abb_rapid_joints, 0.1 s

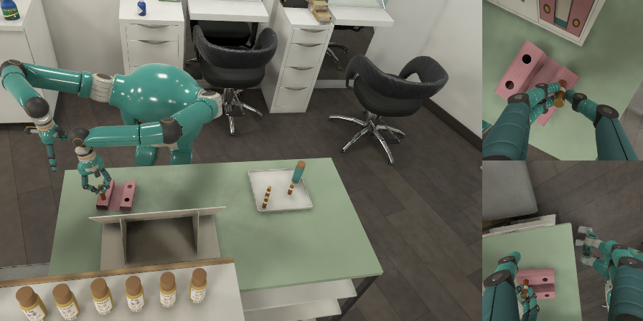R joints 140 95 -90 113 -60 97 39, 422 -293 149, -8 6 -99, -98 -17 7, 126, tips 0 -75 145, 12 74 147, -12 74 147. L joints 139 15 -86 64 -81 97 26, 514 -116 81, 17 21 -96, 63 -77 -6, 7, tips 0 11 145, 12 -11 146, -12 -14 146. Torso joints 355. Base. Camera 1370 344 1265, -69 4 -73, -9 99 13
T_ROB_R: MoveAbsJ [140.4,95.3,-90.4,113.3,-60.3,97.3,38.8], vmax, fine, tool0;
T_ROB_R: g_MoveTo 126.1;
T_ROB_R: Set_thumb [0.0,-74.8,145.5];
T_ROB_R: Set_index [11.5,73.6,146.9];
T_ROB_R: Set_middle [-11.5,73.6,147.0];
T_ROB_L: MoveAbsJ [138.7,14.7,-86.0,63.8,-81.3,96.7,25.9], vmax, fine, tool0;
T_ROB_L: g_MoveTo 6.9;
T_ROB_L: Set_thumb [0.0,11.4,145.1];
T_ROB_L: Set_index [11.5,-11.2,146.2];
T_ROB_L: Set_middle [-11.5,-13.9,146.3];
Set_torso [355.2];
Set_base [0.0,0.0,0.0];

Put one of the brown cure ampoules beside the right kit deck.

T_ROB_R: MoveAbsJ [140.4,95.4,-90.4,113.3,-60.3,97.3,38.8], vmax, fine, tool0;
T_ROB_R: Set_index [11.5,72.9,146.9];
T_ROB_R: Set_middle [-11.5,73.5,147.1];
T_ROB_L: MoveAbsJ [136.5,16.6,-83.8,62.0,-79.0,95.9,22.2], vmax, fine, tool0;
T_ROB_L: g_MoveTo 0.0;
T_ROB_L: Set_thumb [0.0,0.3,140.6];
T_ROB_L: Set_index [11.5,-2.6,142.4];
T_ROB_L: Set_middle [-11.5,-3.8,142.5];
Set_base [-0.1,0.1,0.0];
